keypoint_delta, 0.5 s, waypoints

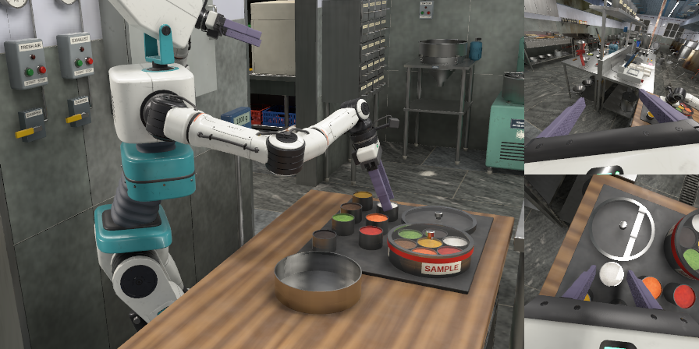R 322 575 1507, 35 93 -9, -25 0 -97, 73. L -21 183 1977, 93 35 -8, 1 -27 -96, 128. Base. Camera 637, -1 31 95, 100 3 0

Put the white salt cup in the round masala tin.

R500511500495501479506501521 L500500500 B500500500
